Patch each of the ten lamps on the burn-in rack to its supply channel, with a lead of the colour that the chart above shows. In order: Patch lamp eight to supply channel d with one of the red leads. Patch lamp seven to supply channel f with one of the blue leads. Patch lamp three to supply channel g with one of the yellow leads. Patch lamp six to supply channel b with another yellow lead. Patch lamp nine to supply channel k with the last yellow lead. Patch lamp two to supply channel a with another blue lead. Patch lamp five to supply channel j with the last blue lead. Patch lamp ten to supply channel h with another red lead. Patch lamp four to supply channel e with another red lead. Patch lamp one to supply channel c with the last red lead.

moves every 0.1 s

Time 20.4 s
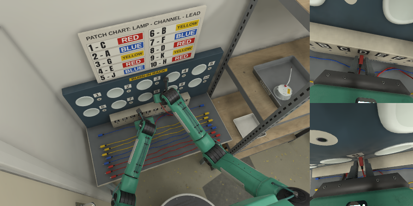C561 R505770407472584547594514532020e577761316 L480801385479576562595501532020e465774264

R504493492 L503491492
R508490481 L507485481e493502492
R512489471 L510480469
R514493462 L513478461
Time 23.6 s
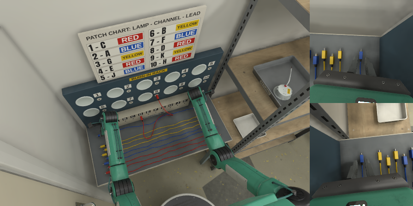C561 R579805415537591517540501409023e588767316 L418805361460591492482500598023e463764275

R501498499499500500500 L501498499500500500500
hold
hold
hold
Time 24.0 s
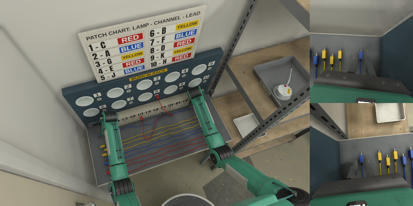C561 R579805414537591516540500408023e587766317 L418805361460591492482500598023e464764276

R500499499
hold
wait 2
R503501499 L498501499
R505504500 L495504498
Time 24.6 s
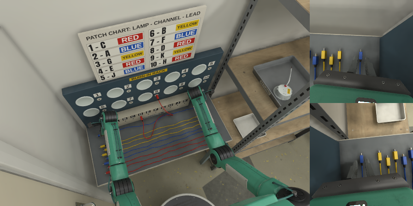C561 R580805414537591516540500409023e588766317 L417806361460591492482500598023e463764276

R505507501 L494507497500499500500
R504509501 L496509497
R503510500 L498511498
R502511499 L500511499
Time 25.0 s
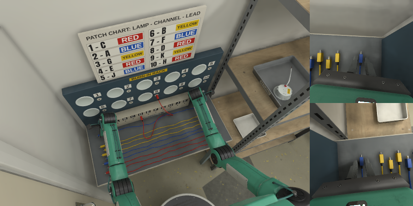C561 R581810415537591516540500409023e589766317 L415810361460591492481501598023e463764275

R501508499 L501508499
R500505499 L501504499
L501502499
hold
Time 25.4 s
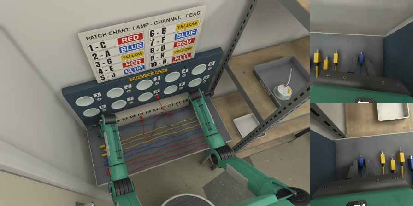C561 R581812415537591516540500409023e589767317 L416813361460591492481500598023e464764275

hold
R501499499500500500477 L500498499501500500477
hold
hold
L501499499
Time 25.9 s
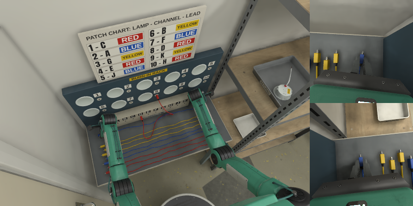C561 R581812415537591516540500409011e589767317 L415813361460591493481500598011e463764275

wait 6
L502498499
hold
hold
hold
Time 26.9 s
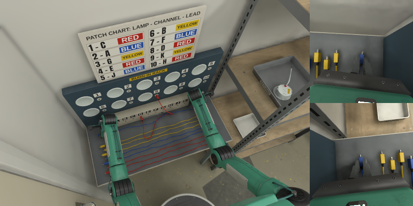C561 R581812415537591516540500409011e589767317 L416813361460591493481500598011e464765275

R500494500503499501500 L500494499502501501500
R500487499506497502500 L500487499505502503500
R501475493507496502500 L503475493506503504500e494510484
R502466486507496502500 L506464487506504504500
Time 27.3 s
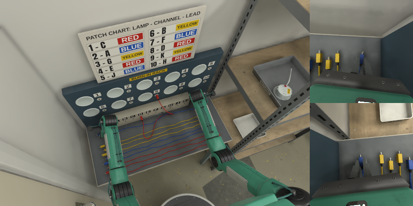C561 R581807414535591524544507410011e590771312 L416807360457590499484493598011e462768270

R499461477507494503500 L512460481504507505500
R496461470508491503500 L518461476502509506500
R492463463509488503500e506522468 L524463473501512507500
R489467459508487504500e508521466 L528466471500513508500
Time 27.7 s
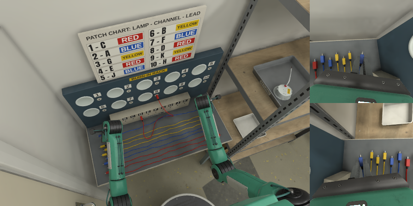C561 R580792404527589537552519417011e591780299 L422792352451587508496488599011e460775258

R487477459508486505500 L529474473499513508500
R486486462507486505500 L528483477498513507500
R483494470505487504500 L525490486497514507500
R480499478502488504500 L522493495496513506500e494500493
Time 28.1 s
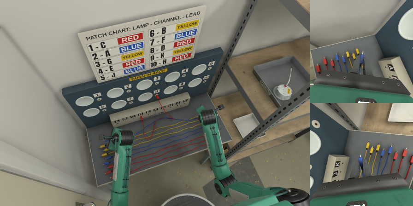C561 R574783387512585551566532432011e594787284 L434782342445581518517490598011e459779248

R478501485500488504500 L519495503496512505500e494497501
R477500489500488504500 L519495507495512505500
R477499490499488503500 L518494508495512504500
R477499490498488503500 L518493507495512504500
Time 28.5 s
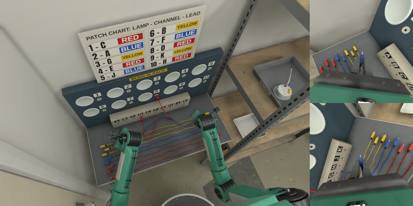C561 R563783381497585553577536447011e593788280 L443780344442578524538499593011e457778249

R477499490498488503500 L518493507495511504500
R477499490498488503500e499499501 L518493507495511504500
R478499490498488503500e507500506 L518494508495512504500
R478500490498488503500e512500510 L518494508495512504500
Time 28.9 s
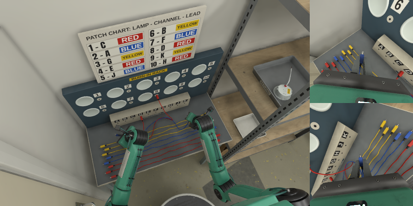C561 R552783377484586548584538460011e594788280 L451778347442576528553509584011e456776253

R478500490498487503500e507499509 L518493508495511504500
R478499491498487503500e500498506 L517493508495511504500
R477499491498487503500 L517494507495511504500
R476499490498487503500 L517494507496512504500
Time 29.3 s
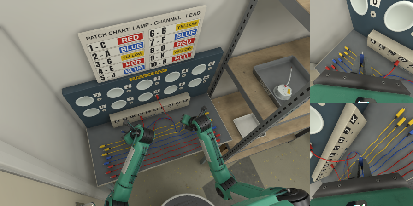C561 R542783373472587541588540476011e595788282 L458775351442575532566519573011e456773257

R477499490499487504500 L518494507496512504500
R478499490501487504500 L517493508495511504500
R478500491502487505500 L517493508495511504500
R478500491502487506500 L517494508495511504500
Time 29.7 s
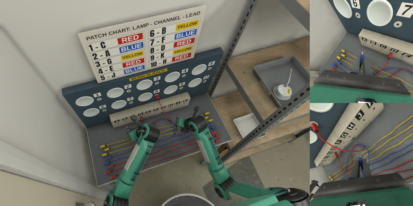C561 R532783369460584535589545494011e594788282 L465773355444574537576528559011e456771261

R477499491502487506500 L517493508495511503500
R477499491502487506500 L517493508495512503500
R477501493502487506500 L516494510495511503500
R476504497503488506500 L515495514494510503500e501488517
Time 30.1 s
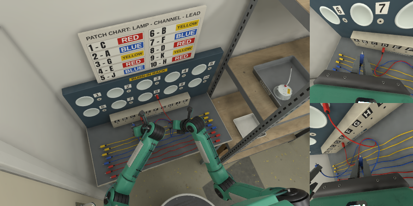C561 R523784366448580529585552510011e593788282 L472771358446574540582535545011e457768266

R475510507502489505500 L510495522493509502500
R475516518502490504500 L504497531493507501500
R479522529501494503500 L497500538494504500500
R484525535501497502500 L492501540494501499500
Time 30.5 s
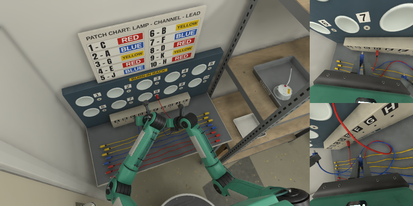C561 R511791373438575522578557525011e591785288 L474770372449578537586542530011e460761276

R489522532 L491501535495499498500
R493517527 L492501527495498498500
R496510517 L495500516495497498500
R499504508 L497499508496497499500
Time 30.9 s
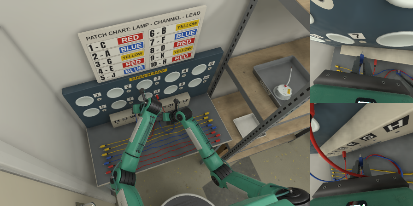C561 R506799385437575521577558527011e589781296 L470771385451582528586542529011e465754286

R500501502
hold
L501499499500500500500
hold
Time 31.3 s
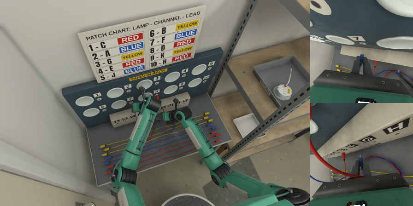C561 R506800385437575522577557527011e589780296 L470771385450583527586542529011e466752288

hold
R500501503499500499500 L498499501499499500500
R499502506 L496499503498499500500
R498502509499499499500 L495499507498499500500
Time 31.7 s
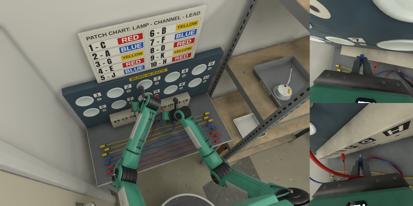C561 R506800387438576521578557526011e588779298 L469771386450583524586543529011e467751289

R498501509 L496499508
R499500508 L497499507
R499499507 L498499506
R498499506 L498498506
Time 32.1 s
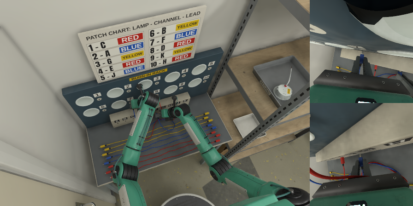C561 R505801391438576520578557526011e587777302 L467772390450583523585543529011e468749291

R498499506 L498498506
R498498507 L498499506
R497500509 L498500508
R497500510 L498500509
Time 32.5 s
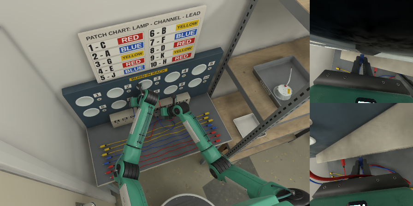C561 R504801393438576519578557526011e586775304 L466771392450583523585543529011e469747293

R497500510 L497500509
R498500508 L498500507
hold
hold
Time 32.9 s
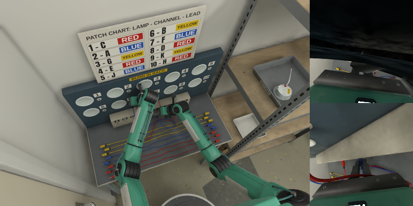C561 R504801394438577518578557526011e586774306 L466771393450584522585543529011e470745294

R499500503 L500500502
R501500499 L501500499
R501500498 L501500498
R501500498500501500514 L501500499500500500515
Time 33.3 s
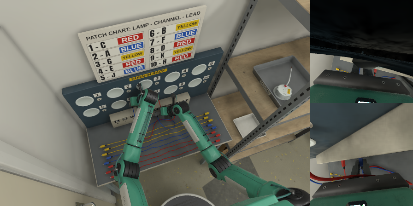C561 R504801394438576520578557526011e586775304 L466771393450583523585543530011e469746293

R500500499500500500509 L501500500500500500509
R500500500
L500498499
hold
